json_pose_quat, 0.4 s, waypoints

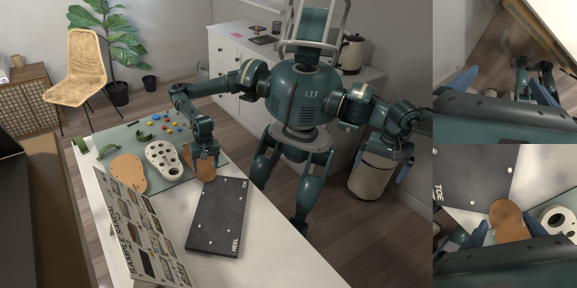R 390 -228 83, 0 -1 -100, 74 -68 1, 75. L 259 343 252, 0 0 -100, 0 -100 0, 110. Base. Camera 1044 278 876, -64 -44 -63, -55 83 -2
{"right": {"position": [0.390, -0.228, 0.083], "rotation": [0.003, 0.915, 0.403, 0.000], "gripper": 0.075}, "left": {"position": [0.259, 0.343, 0.252], "rotation": [0.001, -1.000, -0.001, -0.002], "gripper": 0.110}, "base": [0.000, 0.000, 0.000]}

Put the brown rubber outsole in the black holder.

{"right": {"position": [0.343, -0.287, 0.103], "rotation": [0.003, 0.900, 0.437, 0.001], "gripper": 0.066}, "left": {"position": [0.258, 0.343, 0.252]}}
